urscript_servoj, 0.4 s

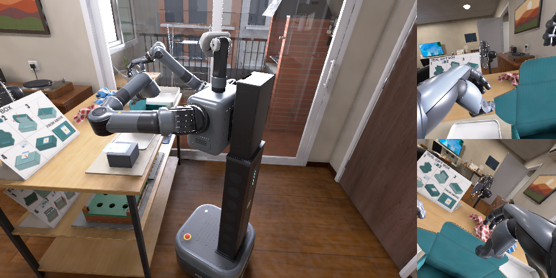R joints 59 40 -18 95 57 -81 17, 689 -128 306, 18 20 -96, 86 45 26, 54, tips 17 12 124, 27 82 125, 6 82 125, -16 82 121. L joints 74 50 -55 115 -152 94 -66, 600 30 210, 55 -26 -79, -73 -60 -32, 30, tips 17 -24 123, 26 -70 125, 6 -70 124, -15 -70 121. Torso joints 579. Base. Camera -350 801 679, 41 -75 -52, -87 -50 4
servoj([1.0382, 0.6895, -0.3064, 1.6646, 0.9991, -1.4192, 0.2949]) # right
rq_move(113) # right
set_thumb([0.017, 0.012, 0.124]) # right
set_index([0.027, 0.082, 0.125]) # right
set_middle([0.006, 0.082, 0.125]) # right
set_ring([-0.016, 0.082, 0.121]) # right
servoj([1.2843, 0.8791, -0.9599, 2.0140, -2.6606, 1.6460, -1.1455]) # left
rq_move(176) # left
set_thumb([0.017, -0.024, 0.123]) # left
set_index([0.026, -0.070, 0.125]) # left
set_middle([0.006, -0.070, 0.124]) # left
set_ring([-0.015, -0.070, 0.121]) # left
set_torso([0.579])
set_base([0.000, 0.000, 0.0000])

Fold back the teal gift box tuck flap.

servoj([1.0024, 0.6875, -0.3083, 1.6843, 0.9930, -1.4001, 0.2872]) # right
rq_move(148) # right
set_thumb([0.017, 0.018, 0.124]) # right
set_index([0.026, 0.074, 0.125]) # right
set_middle([0.006, 0.074, 0.125]) # right
set_ring([-0.016, 0.075, 0.121]) # right
set_thumb([0.017, -0.024, 0.124]) # left
set_index([0.025, -0.070, 0.125]) # left
set_base([0.000, 0.000, 0.0001])
